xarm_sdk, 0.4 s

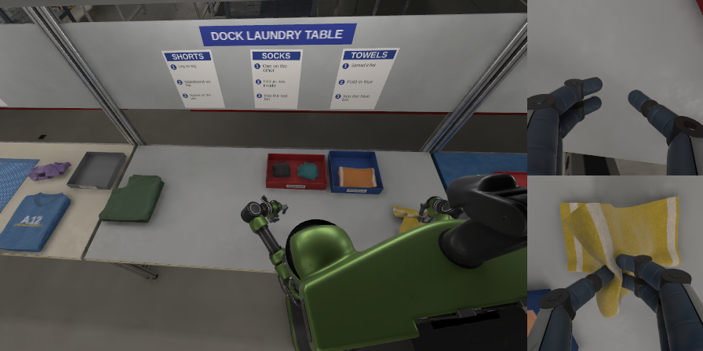R 322 -445 142, 4 -1 -100, -97 25 -4, 0, tips 0 -8 144, 12 9 146, -12 9 146. L 444 235 138, 12 -32 -94, 33 -88 34, 28, tips 0 23 145, 12 -22 146, -12 -22 146. Base. Camera -43 331 1248, 55 -4 -83, -14 -99 -5
right.set_servo_cartesian([322.4, -445.1, 141.6, -177.9, 0.2, -104.6])
right.set_gripper_position(1)
right.move_thumb(0.0, -8.3, 144.4)
right.move_index(11.5, 9.2, 145.8)
right.move_middle(-11.5, 8.6, 145.6)
left.set_servo_cartesian([444.3, 234.7, 137.5, 159.9, -0.3, 20.3])
left.set_gripper_position(186)
left.move_thumb(0.0, 22.8, 145.4)
left.move_index(11.5, -21.9, 146.4)
left.move_middle(-11.5, -21.8, 146.4)
base.move(0.0, 0.0, 0.0)

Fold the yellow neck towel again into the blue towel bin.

right.set_servo_cartesian([351.2, -448.2, 202.6, -173.5, -0.3, -90.4])
right.set_gripper_position(0)
right.move_thumb(0.0, 14.3, 131.4)
right.move_index(11.5, -9.0, 137.0)
right.move_middle(-11.5, -9.3, 136.8)
left.set_servo_cartesian([444.4, 234.5, 137.4, 159.9, -0.3, 20.3])
left.set_gripper_position(187)
left.move_thumb(0.0, 23.0, 145.9)
left.move_index(11.5, -21.5, 146.2)
left.move_middle(-11.5, -21.5, 146.3)
base.move(0.0, 0.1, 0.0)
